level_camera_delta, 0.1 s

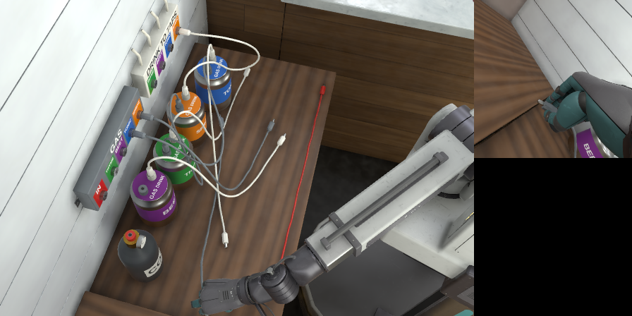R -74 1232 272, -36 93 10, -92 -33 -21, 11, tips 15 33 122, 23 59 122, 5 60 122, -8 29 65, -17 31 57. Base. Camera 2155, 0 87 49, 100 0 0

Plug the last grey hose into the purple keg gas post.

R479473545520497511489t503522491i499490496m500489495r500500499l501500501 B500500500
